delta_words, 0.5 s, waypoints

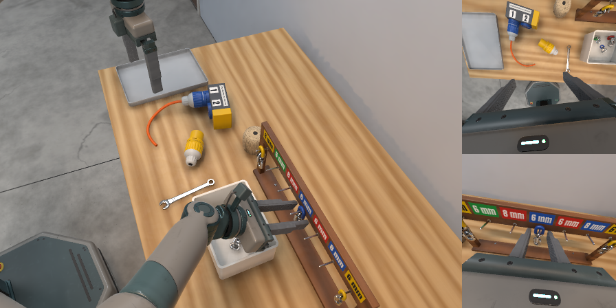R 154 741 394, 83 46 32, 36 0 -93, 43. L -213 581 706, 0 100 0, 55 0 -84, 128. Camera 900, 0 79 61, 100 0 0

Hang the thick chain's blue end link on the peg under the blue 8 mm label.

R away 1 close 34 L right 0 tipaway 0
